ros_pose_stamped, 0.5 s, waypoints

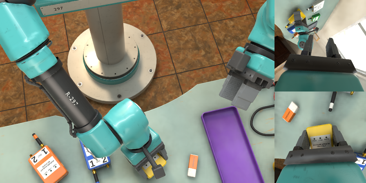R 758 33 41, 45 25 -86, 48 -88 0, 65. L 691 225 263, 62 -56 -54, 71 12 70, 40. Camera 872 -30 883, -36 8 -93, 21 98 0
right_pose: {position: {x: 0.7575, y: 0.0332, z: 0.0410}, orientation: {x: -0.934, y: -0.240, z: -0.256, w: 0.067}}
right_gripper: {position: 0.0646}
left_pose: {position: {x: 0.6912, y: 0.2247, z: 0.2628}, orientation: {x: 0.662, y: 0.576, z: 0.058, w: 0.476}}
left_gripper: {position: 0.0404}

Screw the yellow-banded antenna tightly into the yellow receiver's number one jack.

right_pose: {position: {x: 0.7576, y: 0.0334, z: 0.0226}, orientation: {x: -0.934, y: -0.242, z: -0.255, w: 0.063}}
right_gripper: {position: 0.0547}
left_pose: {position: {x: 0.6912, y: 0.2248, z: 0.2628}, orientation: {x: 0.662, y: 0.576, z: 0.057, w: 0.476}}
